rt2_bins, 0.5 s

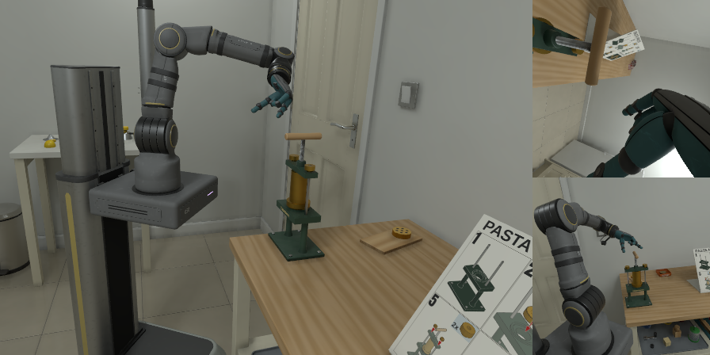R 389 -11 377, -42 -67 -61, 84 -54 0, 59, tips 13 -11 103, 13 86 105, 5 37 62. Base. Camera 649 -935 503, -25 92 -30, 96 28 5

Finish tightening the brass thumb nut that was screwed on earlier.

0 119 67 132 128 128 128 66 128 128 128 128 128 128 128 128 128 128 128 128
